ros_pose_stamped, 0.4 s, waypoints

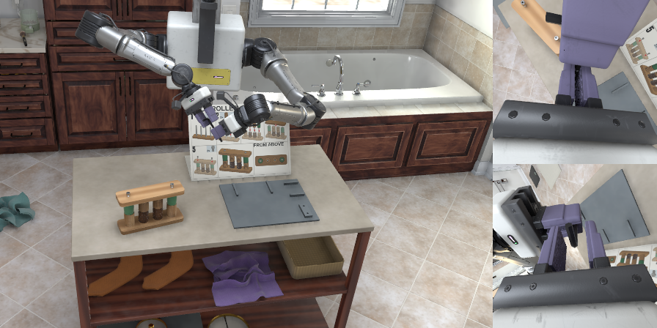R 522 3 387, 46 54 -71, -24 -69 -68, 28. L 545 30 354, -24 -69 -68, -85 49 -19, 6. Base. Camera 2155 -99 1281, -83 12 -54, 9 99 9
right_pose: {position: {x: 0.5218, y: 0.0029, z: 0.3870}, orientation: {x: -0.902, y: 0.202, z: -0.177, w: 0.337}}
right_gripper: {position: 0.0280}
left_pose: {position: {x: 0.5448, y: 0.0304, z: 0.3540}, orientation: {x: 0.429, y: -0.810, z: 0.271, w: 0.293}}
left_gripper: {position: 0.0058}
base: {forward: 0.0000, left: 0.0000, turn_left: 0.000}

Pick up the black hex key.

right_pose: {position: {x: 0.5256, y: 0.0065, z: 0.3812}, orientation: {x: -0.903, y: 0.199, z: -0.176, w: 0.339}}
right_gripper: {position: 0.0000}
left_pose: {position: {x: 0.5447, y: 0.0307, z: 0.3538}, orientation: {x: 0.429, y: -0.810, z: 0.271, w: 0.293}}
left_gripper: {position: 0.0000}
base: {forward: 0.0002, left: -0.0007, turn_left: -0.001}
